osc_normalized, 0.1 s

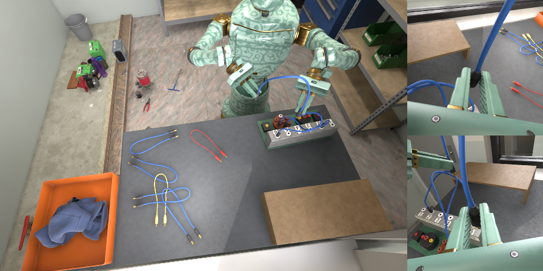R 660 35 347, 51 78 -35, 84 -55 0, 14. L 708 212 350, 83 -17 -53, -21 -98 0, 14. Base. Camera 1219 15 1028, -42 -18 -89, -27 96 -7

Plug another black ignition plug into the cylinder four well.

[0.000, 0.000, 0.000, 0.000, 0.000, 0.000, 0.99, 0.000, 0.000, 0.000, 0.000, 0.000, 0.000, 1.00, -0.103, 0.088, 0.002]
